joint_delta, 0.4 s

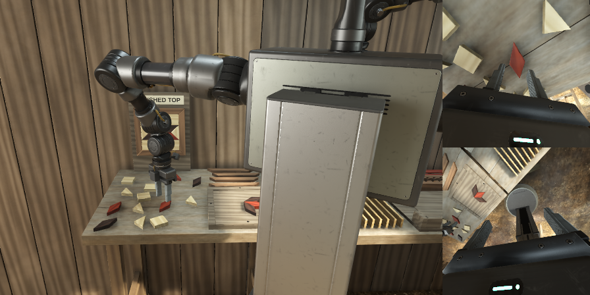R joints 131 0 -88 121 -68 36 -142, 317 13 453, 0 0 -100, 0 -100 0, 110. L joints 58 97 -112 111 -37 -13 -99, 184 593 52, 0 0 -100, -27 -96 0, 47. Torso joints 861. Base. Camera -673 -91 654, 83 43 -35, 46 -89 2

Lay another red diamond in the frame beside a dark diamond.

R500500499499500500499500 L482471479475542499499500 B500500500
